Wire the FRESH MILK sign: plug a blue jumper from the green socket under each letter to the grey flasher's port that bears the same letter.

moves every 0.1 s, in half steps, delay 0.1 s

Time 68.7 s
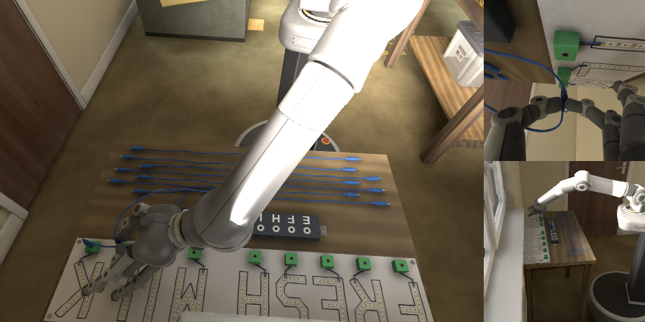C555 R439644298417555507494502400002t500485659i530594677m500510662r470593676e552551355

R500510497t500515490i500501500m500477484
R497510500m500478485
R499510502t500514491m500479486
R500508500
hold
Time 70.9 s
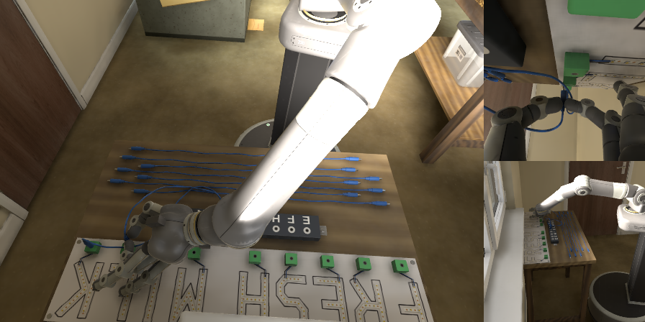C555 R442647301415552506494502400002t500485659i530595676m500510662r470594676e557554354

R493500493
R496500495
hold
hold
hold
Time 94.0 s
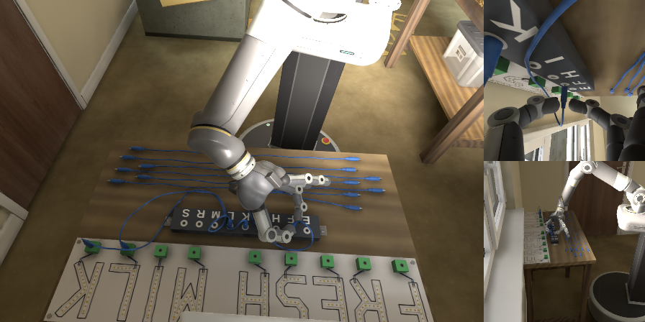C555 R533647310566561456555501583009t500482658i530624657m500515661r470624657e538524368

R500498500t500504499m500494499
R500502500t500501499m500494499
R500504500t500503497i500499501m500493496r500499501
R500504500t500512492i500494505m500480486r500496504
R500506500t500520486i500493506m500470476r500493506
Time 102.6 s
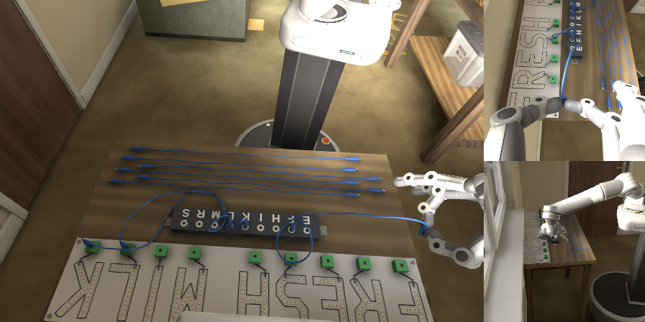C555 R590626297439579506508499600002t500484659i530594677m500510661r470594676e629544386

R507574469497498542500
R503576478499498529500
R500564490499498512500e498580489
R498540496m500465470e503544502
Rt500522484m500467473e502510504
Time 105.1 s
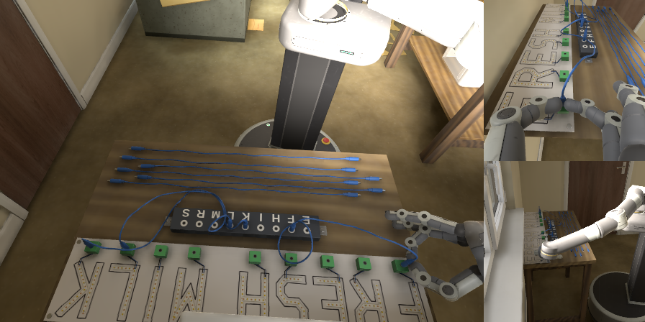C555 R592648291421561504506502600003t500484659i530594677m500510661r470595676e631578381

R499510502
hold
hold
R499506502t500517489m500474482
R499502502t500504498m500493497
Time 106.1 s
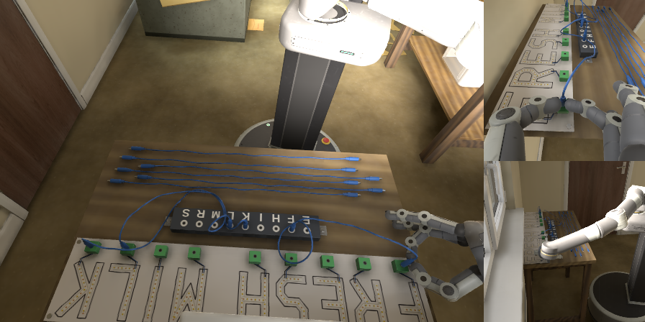C555 R591647291421561504506502600008t500481659i530594676m500512661r470595676e631577382

R486498500t500499499i500517491m500504499r500517491
R490500500t500501499i500516490r500521487
Ri500515490r500517488
Ri500513490r500512491
Rt500501500i500510492r500507494
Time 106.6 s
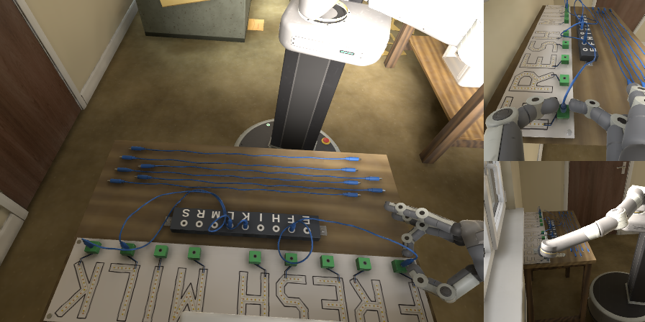C555 R589647290421561504506502600014t500480658i530614665m500517660r470617663e631577382

Rt500505500i500506495m500496500
R500498500m500495500r500502498
Rt500505500m500495500
Rt500504500m500495500
R500500500t500499500m500498500
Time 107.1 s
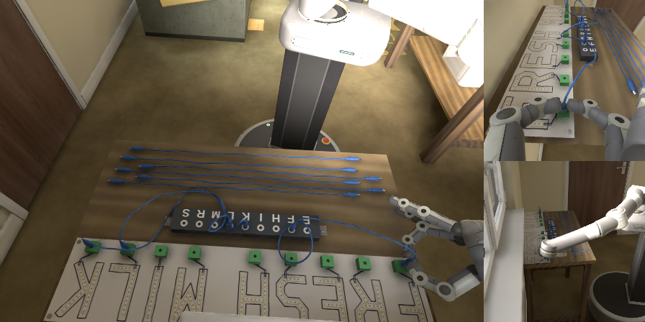C555 R589647290421561504506502600006t500484658i530625657m500513660r470624657e631577382

R500502500t500507495i500497503m500487492r500497503
R500504500t500515489i500493506m500475481r500493506
R498506499t500522484i500493506m500467473
R498508499t500522485i500492506m500467474r500492506
R500510500t500521486i500492506r500492506
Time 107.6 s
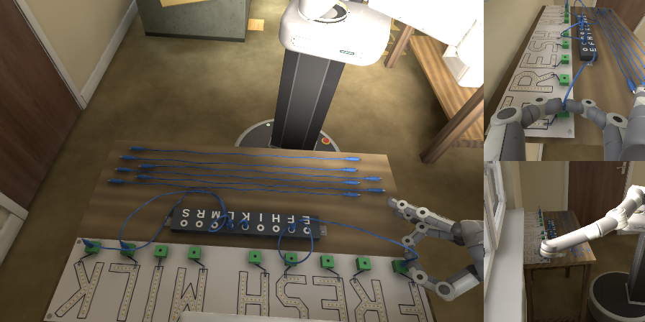C555 R589647290421561504507502600001t500486656i530619662m500511659r470618662e631577382

R500514500i500492506r500492506
R500516500i500492505r500492505
R502518501i500492505r500492505
R502522501i500492505r500492505
R502524501i500492505r500492505
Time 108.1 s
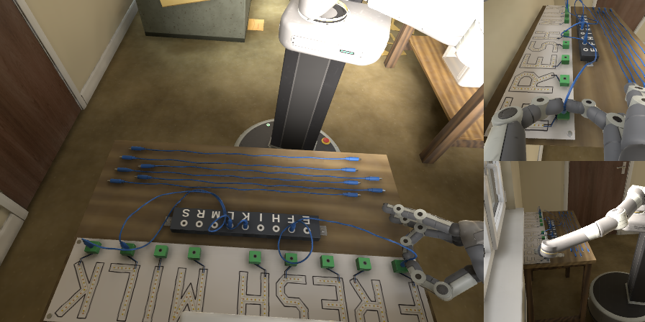C555 R589647290421561503506502600001t500487656i530607670m500511658r470607670e631578382

Ri500493504m500466475r500492504
hold
hold
Ri500498501r500496502
R502510501t500517489i500502499m500470479r500501500
R502504501t500505495i500513492m500486491r500513493
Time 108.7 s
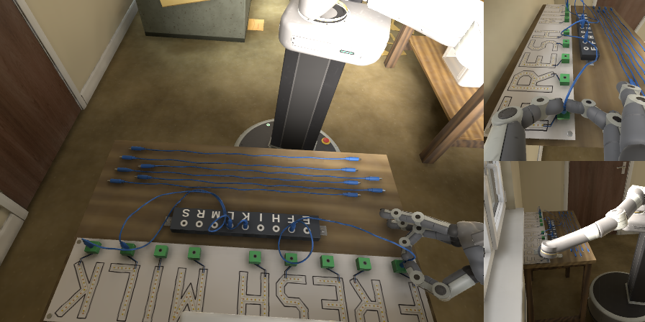C555 R588648290421561504506502600001t500487656i530599675m500511658r470597676e631578381

R502502501t500493501i500516490m500505500r500517490
R503500500t500489502i500521485m500511502r500516490
R506498499t500489503i500515489m500513502r500516489
R507494500t500492502i500511491r500513490
R514486500t500497501m500503501
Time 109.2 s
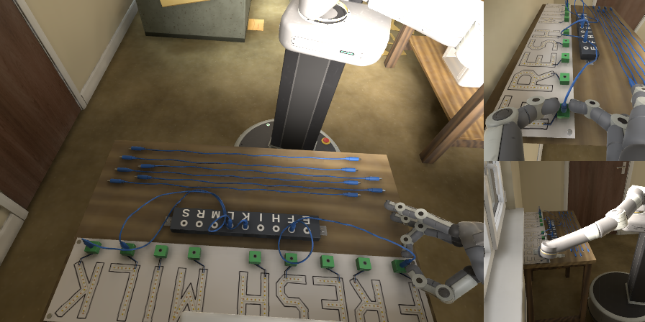C555 R589648290421561504506502600017t500479658i530620661m500519660r470615665e631578381

R524474500
R530462499i500503498m500499500r500502498
R533452499t500501500
R527450500i500502498
R514454500
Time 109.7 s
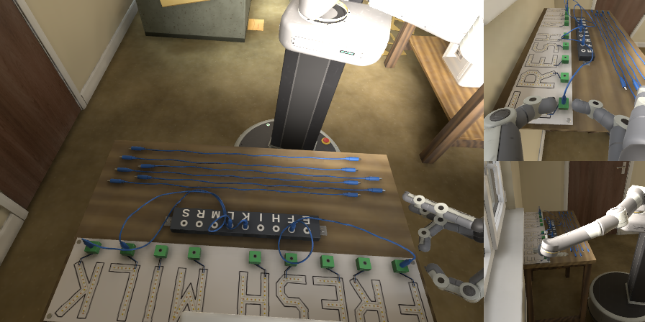C555 R597638290421561504506502600023t500476658i530624657m500522660r470624657e632573382

R480460508
R444468517501500498500
R412474528502500497500
R393480534502500497500e526470533
R383486538502500497500e519474528
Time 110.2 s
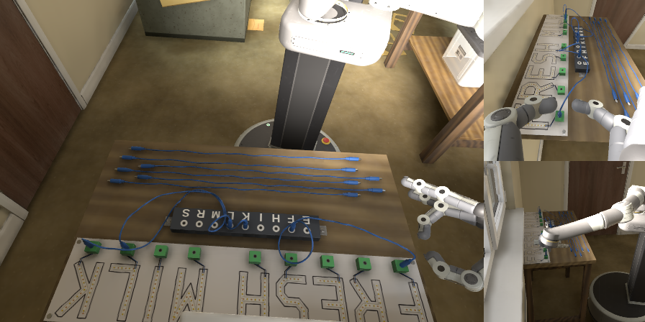C555 R584629295422562504506501600023t500476658i530625657m500522660r470625657e637563389

R380488538502500497500e508472516
R378490539502500497500e499472504
R376494537502500497500e491468496
R378496539502500497500e484466488
R378496539502500497500
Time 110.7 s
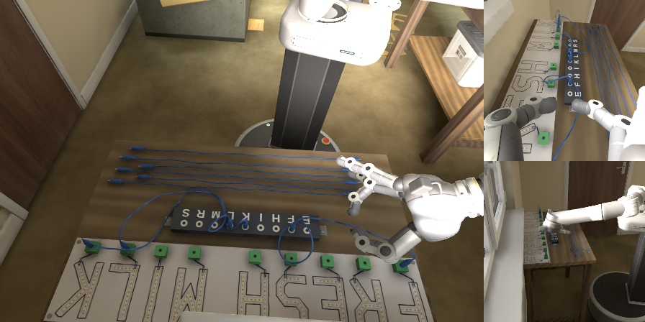C555 R550627305424565506506498600023t500476658i530625657m500522660r470625657e636554390

R376498537
R379500537502500497500
R379500537502500497500
R376502537502500497500
R378504539502500497500
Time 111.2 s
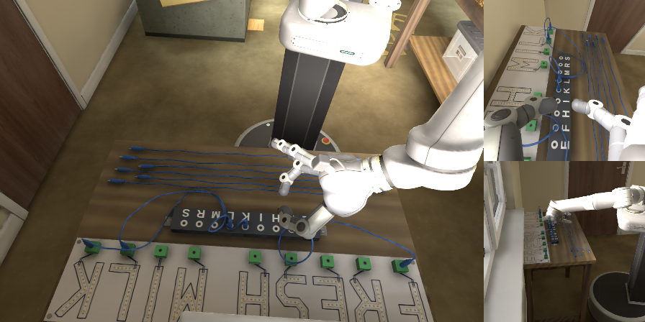C555 R519626315426567507506496600023t500476658i530625657m500522660r470625657e629548383

R378504539502500497500e432468454
R377506536502500497500e423468453
R377508536502500497500e416474453
R379510537503500495500
R379510537502500494500
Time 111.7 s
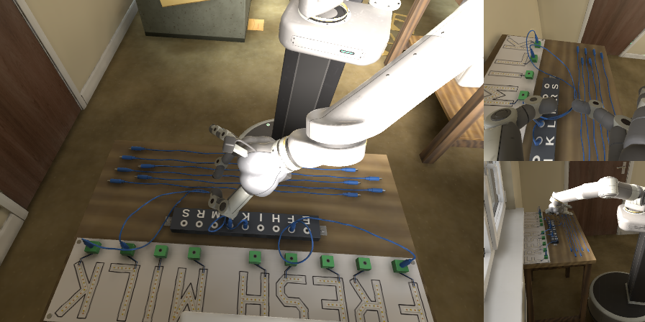C555 R482628327429570510506492600023t500476658i530625657m500522660r470625657e603538368

R379514537501500496500
R379516537502500497500
R379520537503500495500
R380526535503500492500
R383532535503500492500e373498486
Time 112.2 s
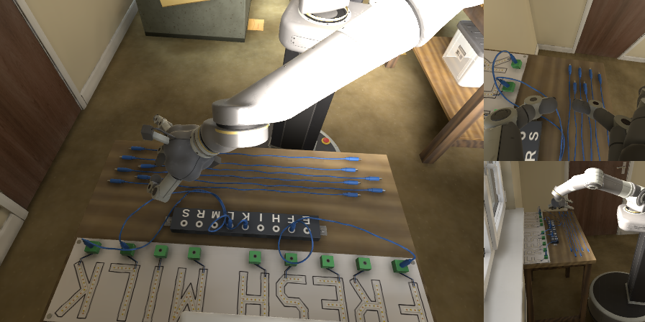C555 R451633337433573512506489599023t500476658i530625657m500522660r470625657e579536361

R388540534502500494500e376510491
R404556528502500494500e393528493
R427570520503500495500e411540494
R459566510e443540494
R486554502e476536493
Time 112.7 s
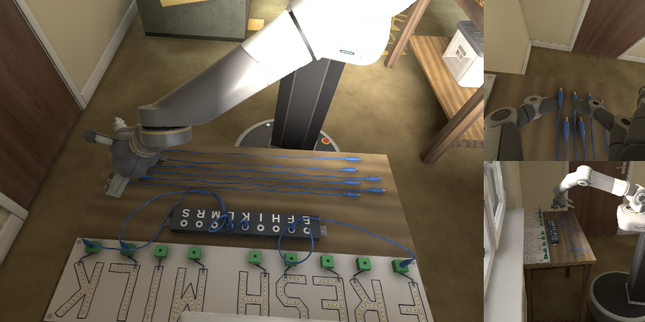C555 R422648346438577516507485599023t500476658i530625657m500522660r470625657e546544357

R501530498498498499500e493520495
Re498504499
R499502502500500500500
hold
hold
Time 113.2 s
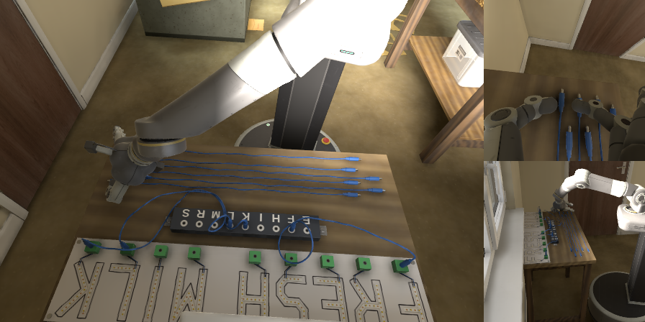C555 R422654346438577515506485599023t500476658i530625657m500522660r470625657e545547357

R501506498t500504500m500496500
R501514496t500505500m500495500
R500518497m500495500
R500516500t500504500m500495500
R500510500t500503500m500495500
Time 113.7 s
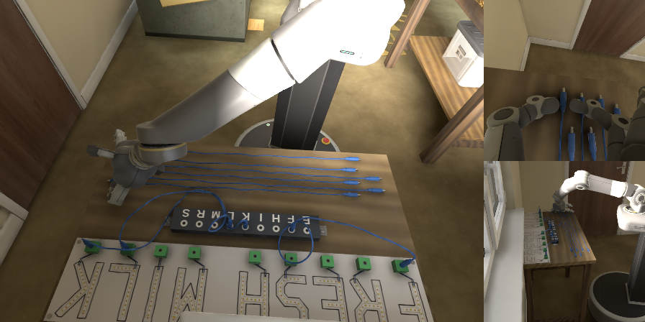C555 R422657345438577515506485599015t500480658i530625657m500518660r470625657e544549356

R501506498t500503500m500495500
R500506500t500504500m500495500
Rt500504500m500495500
Rt500504500m500495500
Rt500500499m500499499
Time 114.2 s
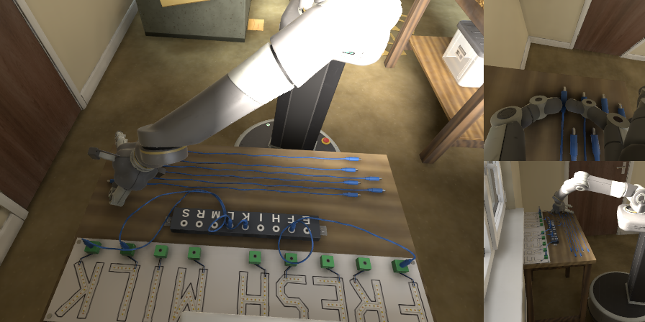C555 R422658345438577515506485599003t500485659i530625657m500512661r470625657e544550356

R502500501t500508495i500497503m500486491r500497503
R500498500t500516489i500493506m500473480r500493506
R500488500t500519486i500493506m500469476
R500476500t500517488i500492506m500473480r500492506
R500468500t500515490i500492506m500477485r500492506
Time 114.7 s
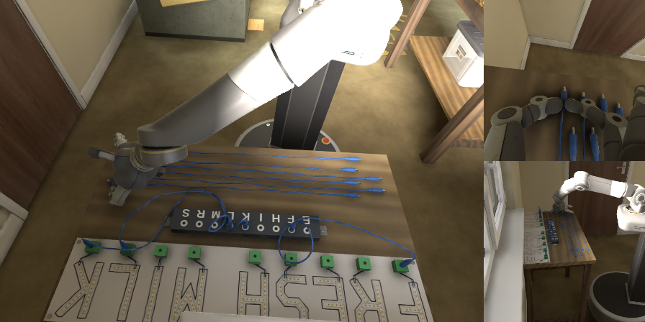C555 R422656345438577515506485599003t500485659i530619662m500511660r470619662e545548356

R500466500t500512492i500492506m500481488r500492506
R500468500i500492505r500492505
R499474502i500492505r500492505
R500484500i500492505r500492505
Ri500492505r500492505
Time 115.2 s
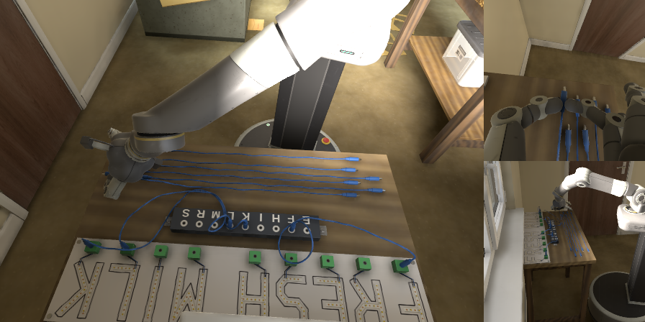C555 R422648346438577515506485599003t500485659i530607670m500511661r470607670e546543358

R500500500i500493504r500492505
hold
hold
hold
R508476489500502497500
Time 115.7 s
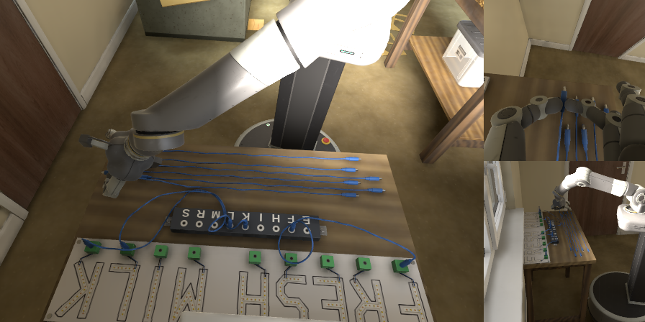C555 R422648346438577515506485599003t500485659i530599675m500511661r470598675e546543357

R520452475499506492500i500498500r500500499
R547438465497510480500t500513491m500480487e502444521
R572438460494514471500i500498501e498432528
R591444461491516464500t500516489i500498501m500476484r500497501e502436528
R605456462490518461500t500518488m500473481e502442528
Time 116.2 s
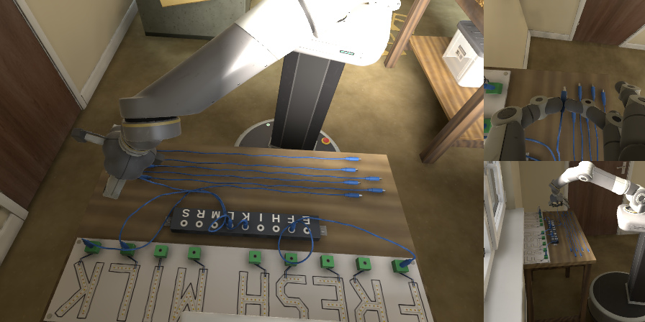C555 R435635337453587517512488598003t500485659i530597675m500511661r470598675e548529363

R613466465490518459500t500520486m500470478e499448529
R616474467488518458500t500522484m500467474
R617482470487518456500t500524481i500499500m500465470
R620486469485518455500
R618492471481518455500
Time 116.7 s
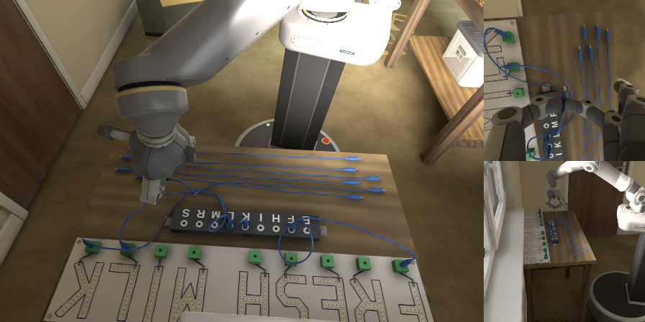C555 R467627328491599510525492597003t500485659i530595676m500511661r470595676e549516370

R617498472479518453500
R613504475480518452500
R609508474477518452500
R601514475475518453500
R593518480472518453500
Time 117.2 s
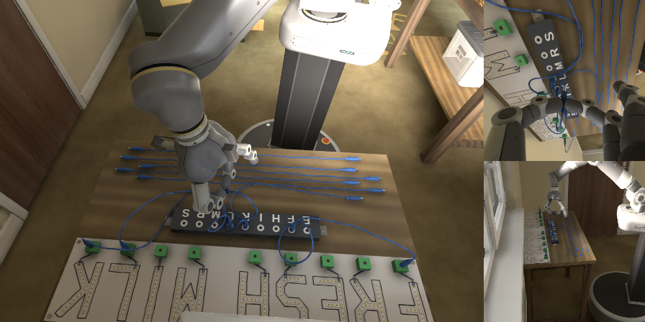C555 R497627320529595491538497593002t500485659i530594676m500511661r470595676e545510376

R583526480472518453500
R573532480471516455500
R554540482470514459500
R539546486472514463500
R522548489482510477500
